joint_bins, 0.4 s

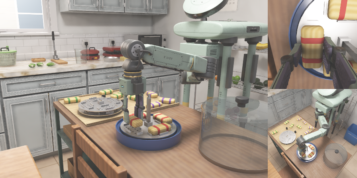R joints -58 105 82 64 80 104 82, 789 258 92, 0 0 -100, -100 1 0, 39. Torso joints 587. Base. Camera 1238 951 417, -53 -81 -26, -84 55 0

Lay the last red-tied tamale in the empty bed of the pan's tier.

124 122 131 137 130 122 124 74 128 128 128 128
